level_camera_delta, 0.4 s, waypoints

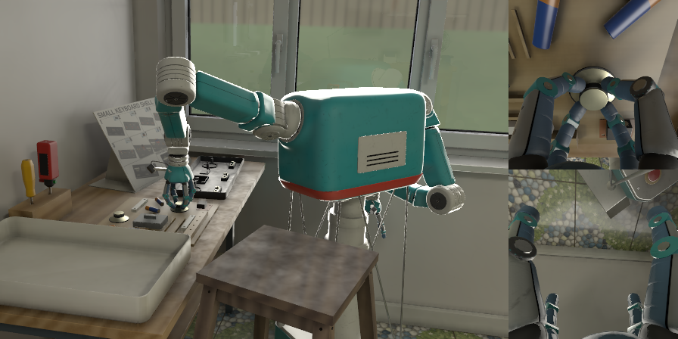R 452 738 1712, -1 100 -3, -63 2 78, 126, tips 0 -73 123, 72 0 123, 0 72 123, -72 0 123. L -214 534 1400, 1 100 0, -57 0 82, 27, tips 0 20 123, 20 0 122, 0 -20 122, -20 0 123. Base. Camera 1291, 1 29 96, 100 -3 0

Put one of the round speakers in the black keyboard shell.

R500500500500500500500 L499488500500500500485t500495498i493500497m500507497r508500497 B500500500
